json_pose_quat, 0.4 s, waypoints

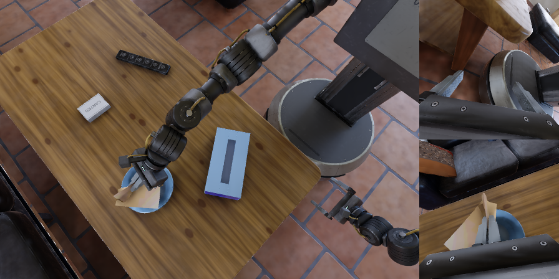R 855 -287 607, 69 -10 -71, -15 -99 0, 2. L 353 180 373, -16 -78 -60, -93 -8 35, 110. Camera 774 -69 1308, -24 -23 -94, -72 69 2
{"right": {"position": [0.855, -0.287, 0.607], "rotation": [0.026, 0.923, -0.069, 0.377], "gripper": 0.002}, "left": {"position": [0.353, 0.180, 0.373], "rotation": [0.400, 0.707, -0.549, 0.195], "gripper": 0.110}}

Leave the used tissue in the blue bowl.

{"right": {"position": [0.856, -0.287, 0.578], "gripper": 0.000}, "left": {"position": [0.353, 0.180, 0.344]}}
